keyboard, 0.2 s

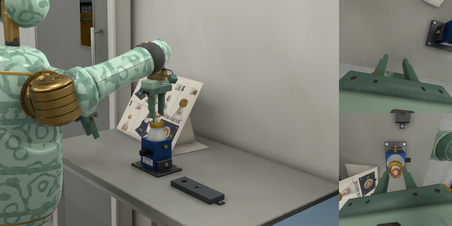R -39 428 1615, 0 100 0, -61 0 -80, 37. L -271 522 1684, 28 93 24, 64 0 -77, 40. Base. Camera 626, 0 25 97, 100 -1 0

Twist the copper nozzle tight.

R> f1 q9
